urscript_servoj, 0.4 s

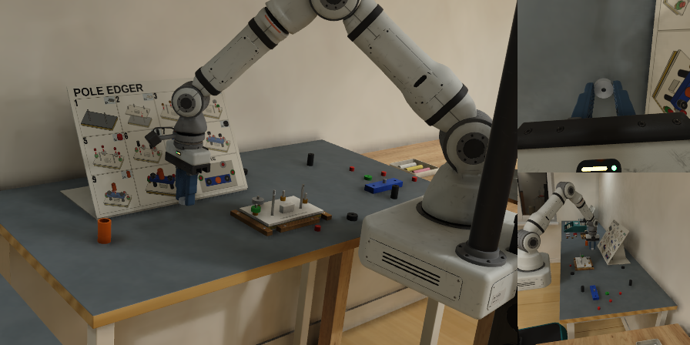R joints -36 44 93 0 43 131, 533 344 51, 0 0 -100, 100 -10 0, 27. Torso joints 510. Base. Camera -563 1262 614, 65 -68 -33, -70 -71 8
servoj([-0.6266, 0.7692, 1.6278, 0.0058, 0.7420, 2.2912])
rq_move(193)
set_torso([0.510])
set_base([0.000, 0.000, 0.0000])

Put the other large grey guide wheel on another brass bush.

servoj([-0.5239, 0.6073, 1.9015, -0.0066, 0.6342, 2.1980])
rq_move(255)
